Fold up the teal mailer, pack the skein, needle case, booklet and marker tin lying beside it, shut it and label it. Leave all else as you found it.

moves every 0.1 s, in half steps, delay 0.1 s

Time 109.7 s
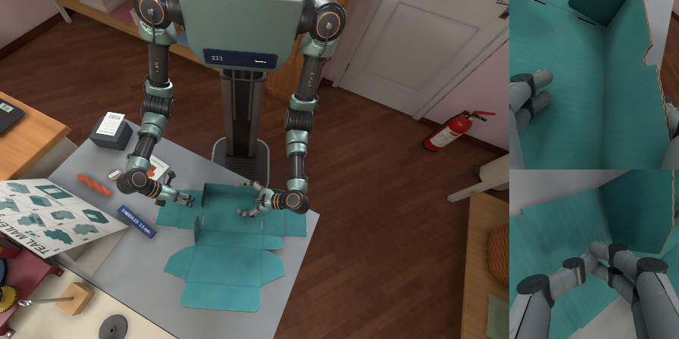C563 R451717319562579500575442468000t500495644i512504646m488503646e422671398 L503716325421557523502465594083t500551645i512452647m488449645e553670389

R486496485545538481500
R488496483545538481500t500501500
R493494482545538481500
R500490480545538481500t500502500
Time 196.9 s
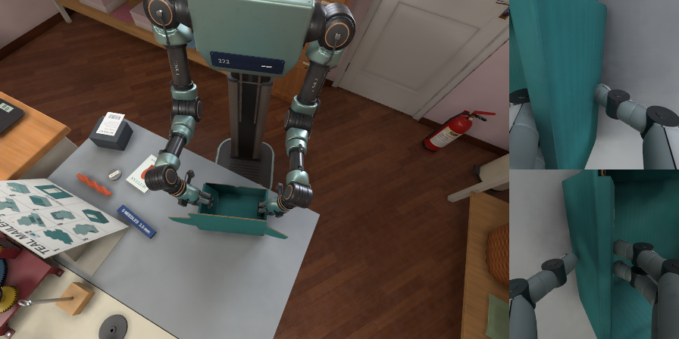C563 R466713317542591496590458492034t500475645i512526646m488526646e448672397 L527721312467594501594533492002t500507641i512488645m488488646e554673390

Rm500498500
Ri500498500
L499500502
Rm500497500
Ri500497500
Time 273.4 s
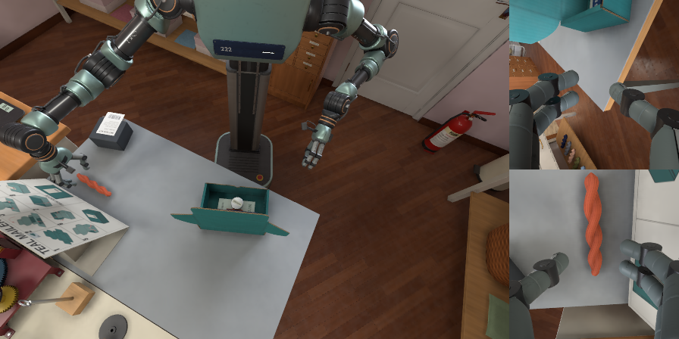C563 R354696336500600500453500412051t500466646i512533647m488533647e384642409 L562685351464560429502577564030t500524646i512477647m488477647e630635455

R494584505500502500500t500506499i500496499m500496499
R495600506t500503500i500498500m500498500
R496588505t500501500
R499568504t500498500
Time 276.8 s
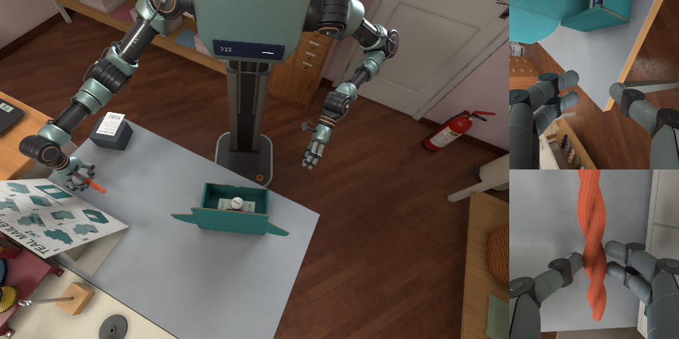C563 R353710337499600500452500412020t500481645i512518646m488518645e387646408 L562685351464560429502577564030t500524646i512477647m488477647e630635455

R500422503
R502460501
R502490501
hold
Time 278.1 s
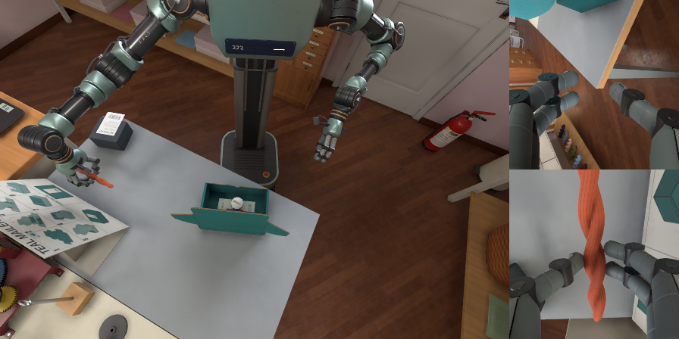C563 R371695335500600500457500410019t500482644i512517645m488518645e398641411 L579685361468561427498577564030t500524646i512477647m488477647e643635469

B479537523
B486525516
B494510507
hold
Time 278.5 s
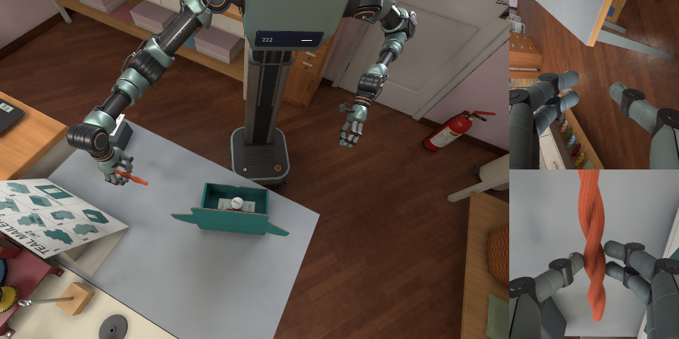C563 R398694336499600500464500407019t500482644i512517645m488518645e418641412 L604685376472560425493577564030t500524646i512477647m488477647e658636487

hold
hold
hold
hold
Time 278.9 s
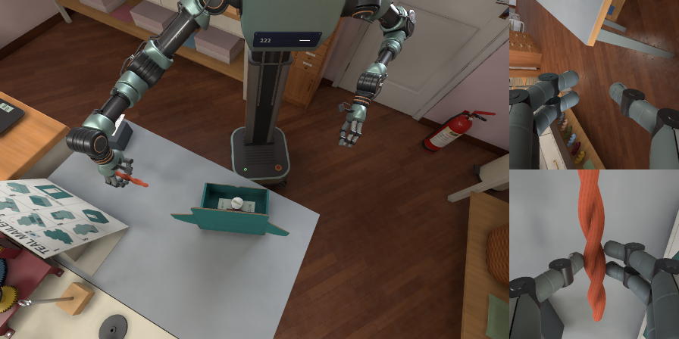C563 R397696335500600500464500407019t500482644i512517645m488518645e418641412 L602685375473560425494577564030t500524646i512477647m488477647e657636488

hold
hold
hold
hold
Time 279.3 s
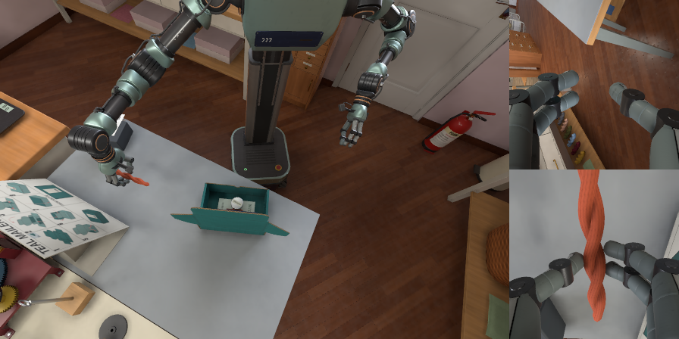C563 R398695336500600500464500407019t500482644i512517645m488518645e418641412 L603685376473560425493577564030t500524646i512477647m488477647e658635488

hold
R547496491500494500500
R593496480503490500500
R615498474503488500500t500509497m500494499
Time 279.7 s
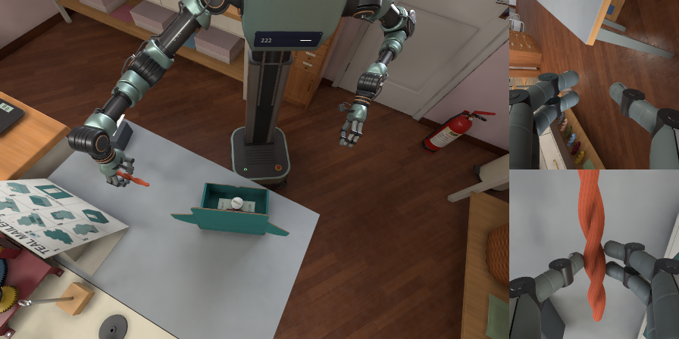C563 R401695335500600500465500406019t500482644i512517645m488518645e419642412 L603685376473560425494577564030t500524646i512477647m488477647e658635488

R612498475502488501500
R613498477500488500500
R611496479498488499500
R614498479498488499500
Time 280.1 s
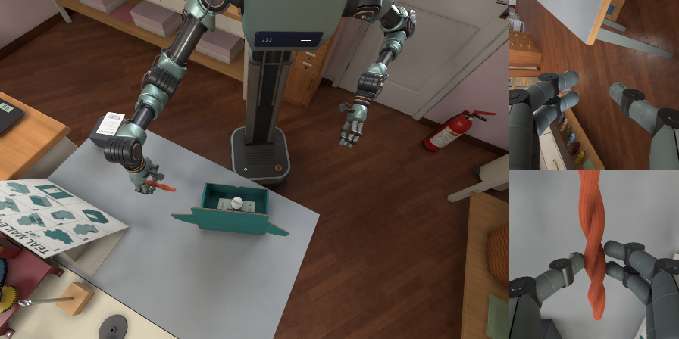C563 R425695329499600501473501404018t500483644i512518645m488518646e432651406 L603685376473560425494577564030t500524646i512477647m488477647e658636488

R615498477497490500500i500493498
R613498477497490500500
R610498481497490500500
R613498480496490499500
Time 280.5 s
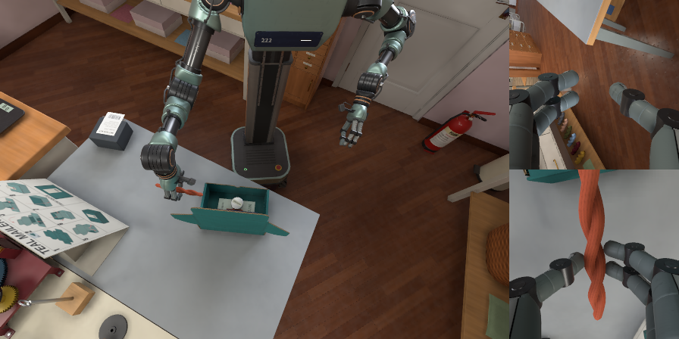C563 R449695324499600500481500402018t500483644i512517645m488517646e449657401 L603685376473560425494577564030t500524646i512477647m488477647e658636488

R612498482494492501500
R613498483494492501500
R611498483493492500500
R612500485493492500500
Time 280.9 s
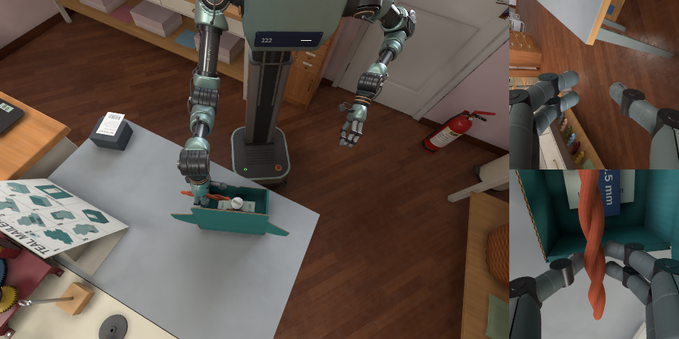C563 R473695319499600496488496401017t500483644i512517645m488517646e468660397 L603685376473560425494577564030t500524646i512477647m488477647e658636488

R606504485493494500500
R577528481494496501500
R547556478496498499500
R517574478
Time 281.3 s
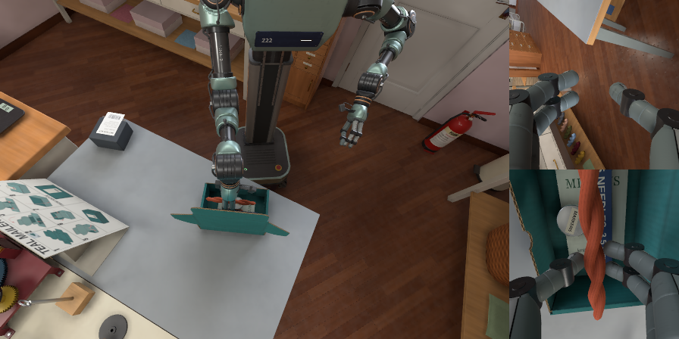C563 R494697315499600492492492401017t500483644i512517645m488517646e486660396 L603685376473560425493577564030t500524646i512477647m488477647e658636488

R500576480
R496564489
R497544498
R499520502
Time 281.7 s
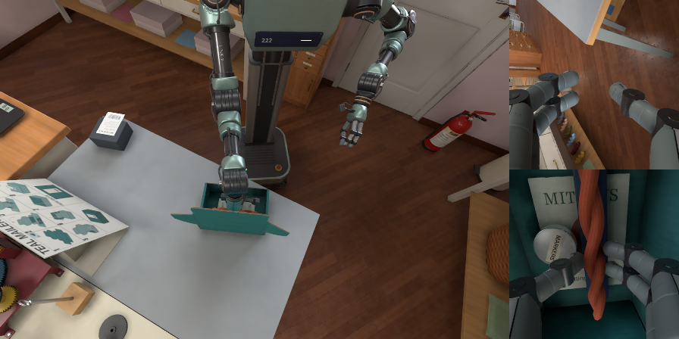C563 R496713311499600491493491401017t500483644i512517645m488517646e486658395 L603685376473560425493577564030t500524646i512477647m488477647e658635488

hold
hold
hold
hold
hold
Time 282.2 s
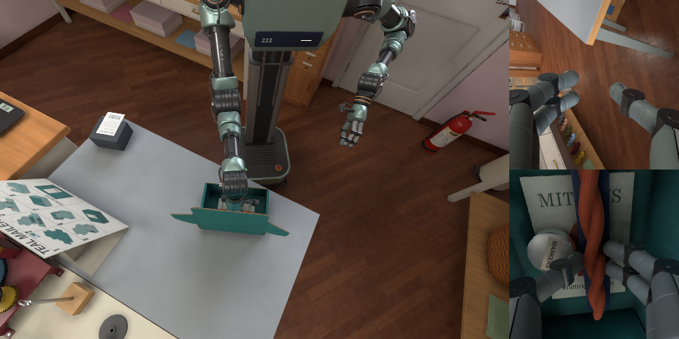C563 R497716311499600491493491401017t500483644i512517645m488517646e486659395 L603685376473560425493577564030t500524646i512477647m488477647e658635488

hold
R498500503
hold
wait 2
Rt500504498i500497499m500497499
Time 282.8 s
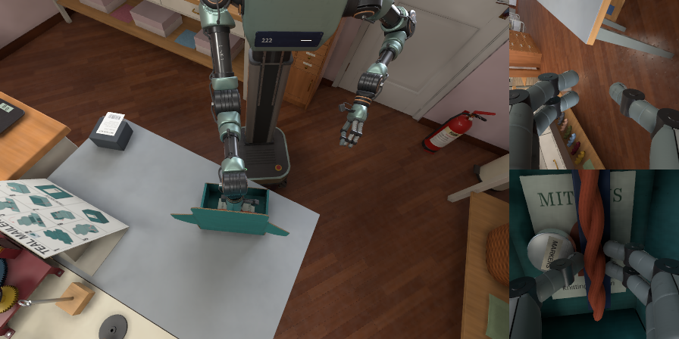C563 R496716311499600491493491401017t500483644i512517646m488517646e486659395 L603685376473560425493577564030t500524646i512477647m488477647e658635488

Rt500499500i500499500m500499500
Rt500498500i500502500m500502500
Rt500498500i500503500m500503500
Rt500497500i500504500m500504500
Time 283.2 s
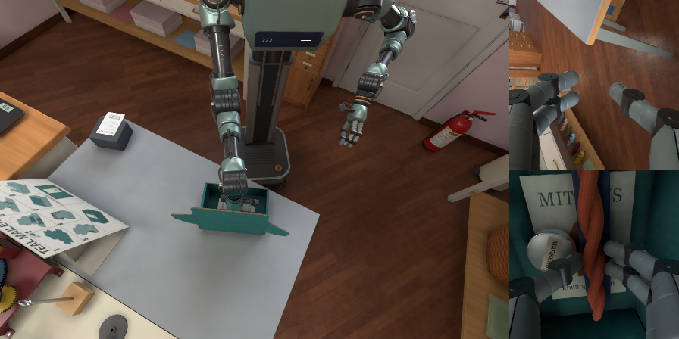C563 R496716311499600491492491401020t500481645i512518646m488518646e486659395 L603685376473560425493577564030t500524646i512477647m488477647e658635488

Rt500495500i500505500m500505500
Rt500495500
Rt500496501i500503501m500503501
Ri500502501
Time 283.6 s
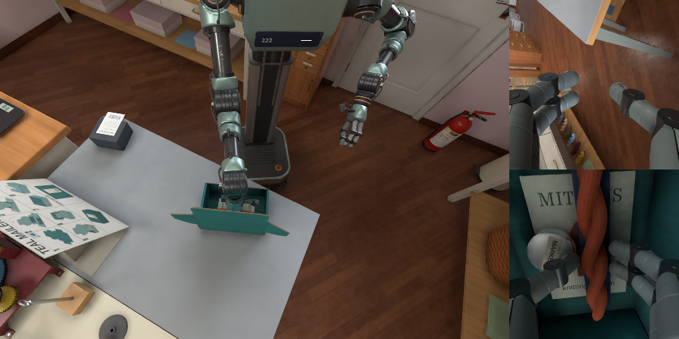C563 R496716311499600491492491401030t500476645i512523646m488523646e486659395 L603685376473560425493577564030t500524646i512477647m488477647e658635488

Rm500502500
Rt500498500m500501500
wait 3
R498466509t500499501
R498430516i500499500
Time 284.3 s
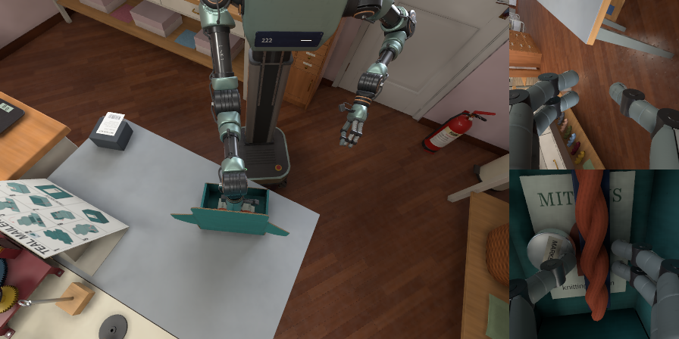C563 R496716311499600491492491401035t500473645i512525647m488525647e486659395 L603685376473560425493577564030t500524646i512477647m488477647e658635488

R493408525496502502500t500503499i500497499m500497499
R481412535490506503500t500508498i500494499m500494499
R457438543478514506500t500502500i500499500m500499500
R434464550464520511500t500504499i500497499m500497499
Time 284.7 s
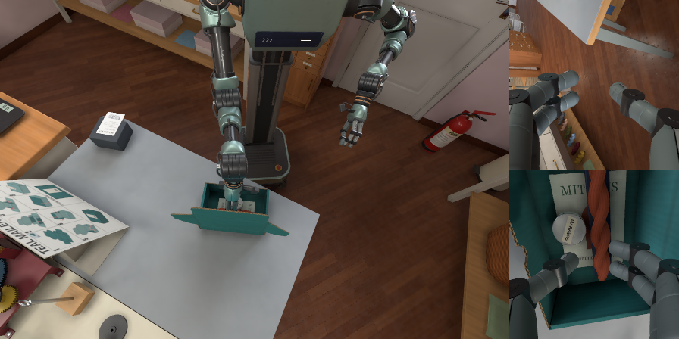C563 R494698316498599485490485402028t500477645i512521646m488522646e487662399 L603685376473560425493577564030t500524646i512477647m488477647e658635488

R422482559455518513500t500498501i500502501m500501501
R425482569449508514500
R435480576448496513500
R454478583448482508500
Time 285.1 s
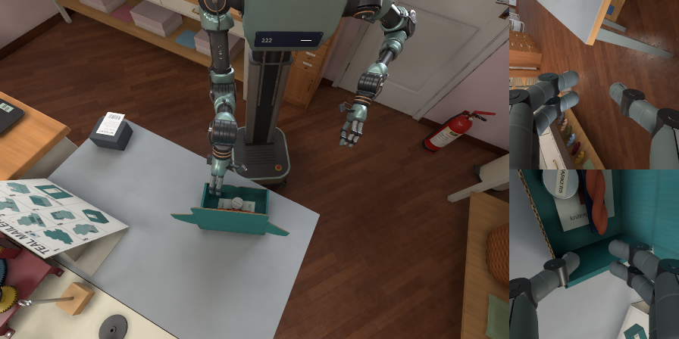C563 R479693329487588454484452414029t500476645i512523647m488523647e481674423 L603685376473560425493577564030t500524646i512477647m488477647e658635488

R474478583453470502500
R495480579463464492500
R512484574475460486500
R520486566483460482500
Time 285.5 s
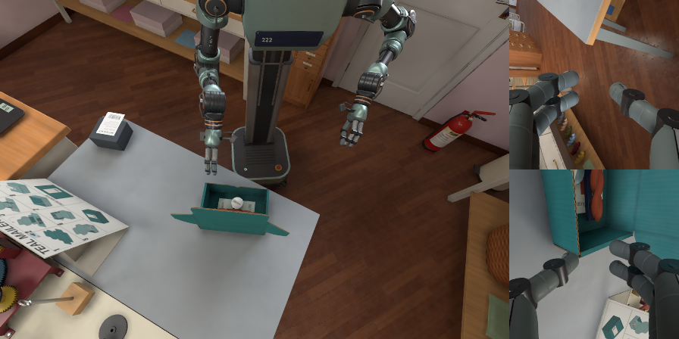C563 R476688345501570428500428430030t500476646i512523647m488523647e461674457 L603685376473560425493577564030t500524646i512477647m488477647e658635488

R524488561490464480500
R526490555497468478500
R526490552500470477500
R524492548501472478500
